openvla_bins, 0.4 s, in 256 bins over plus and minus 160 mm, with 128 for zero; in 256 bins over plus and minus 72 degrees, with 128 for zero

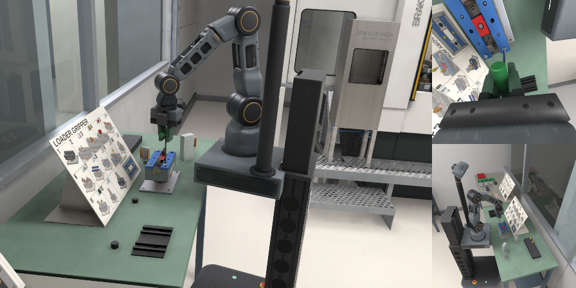R -175 -25 1329, -6 93 35, 96 15 -24, 17. Base. Camera 1516, 6 -94 -34

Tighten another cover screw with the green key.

126 128 128 133 44 96 0 128 128 128
